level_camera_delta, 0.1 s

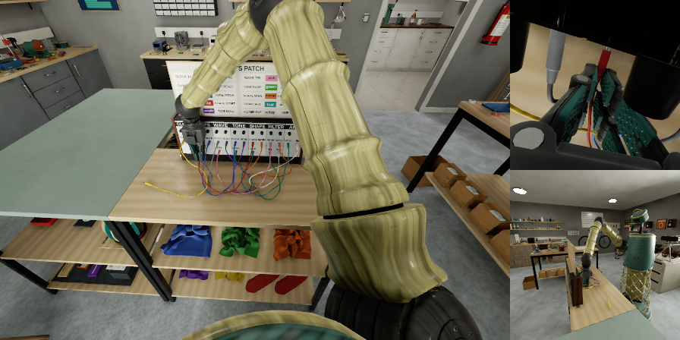R -239 550 746, 0 100 7, 100 0 -5, 8. Base. Head -37 40. Camera 622, 0 65 76, 100 0 0

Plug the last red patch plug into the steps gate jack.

R500500502500501500492 B500500500
